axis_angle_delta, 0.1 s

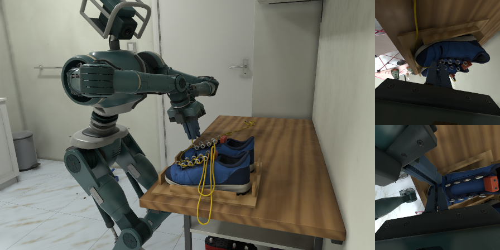R 400 -81 113, 16 28 -95, 99 -6 15, 4. L 403 -48 106, 45 -57 -69, 85 3 53, 10. Base. Camera 802 -1015 435, -39 88 -27, 92 40 -3

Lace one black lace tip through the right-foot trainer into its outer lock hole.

right position: 0.2 -0.3 0.1; rotation: 0.25 -0.66 0.71 0.7; gripper: 0.0
left position: 0.1 -0.1 0.0; rotation: -0.35 0.94 0.00 1.0; gripper: 3.0
base: 0.0 0.0 0.0
